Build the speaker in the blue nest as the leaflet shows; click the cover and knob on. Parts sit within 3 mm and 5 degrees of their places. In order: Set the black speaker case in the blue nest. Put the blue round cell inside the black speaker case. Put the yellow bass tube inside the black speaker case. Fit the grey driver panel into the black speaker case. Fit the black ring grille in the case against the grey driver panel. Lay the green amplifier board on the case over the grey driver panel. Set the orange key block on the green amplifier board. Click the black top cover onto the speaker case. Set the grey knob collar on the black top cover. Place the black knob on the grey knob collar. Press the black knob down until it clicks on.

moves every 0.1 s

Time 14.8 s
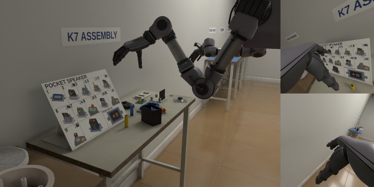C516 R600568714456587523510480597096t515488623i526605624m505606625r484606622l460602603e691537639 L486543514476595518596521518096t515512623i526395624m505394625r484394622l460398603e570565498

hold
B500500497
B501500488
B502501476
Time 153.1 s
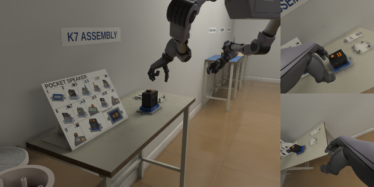C516 R629577669457541420433546559043t515518624i523576626m505576625r489540566l473537559e682532615 L527573573509598515588500453060t515491624i524416625m505416625r489460566l473462559e538490481

done
